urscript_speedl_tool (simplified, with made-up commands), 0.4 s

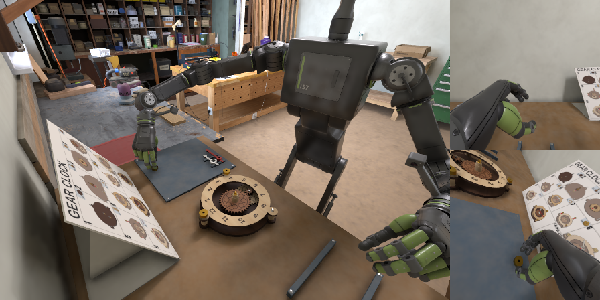R -258 468 630, 1 100 0, 9 0 -100, 32, tips 15 23 125, 24 70 126, 7 70 125, -10 40 66, -22 39 59. L 254 333 202, -81 58 -7, 35 58 74, 50, tips 15 -15 124, 23 -79 126, 6 -79 125, -10 -41 66, -21 -39 59. Base. Camera 1362, 1 54 84, 100 -2 0

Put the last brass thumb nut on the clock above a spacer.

right: speedl(in_tool([-0.002, -0.001, 0.037, -0.01, -0.01, 0.00]), a=5)
right: rq_move(170)
right: set_thumb([0.000, 0.000, 0.000])
right: set_index([0.000, 0.000, 0.000])
right: set_middle([0.000, 0.000, 0.000])
right: set_ring([0.000, 0.000, 0.000])
right: set_little([0.000, 0.000, 0.000])
left: speedl(in_tool([0.000, 0.000, 0.000, 0.00, 0.00, 0.00]), a=5)
left: rq_move(123)
left: set_thumb([0.000, 0.000, 0.000])
left: set_index([0.000, 0.000, 0.000])
left: set_middle([0.000, 0.000, 0.000])
left: set_ring([0.000, 0.000, 0.000])
left: set_little([0.000, 0.000, 0.000])
set_base([0.000, 0.000, 0.000])
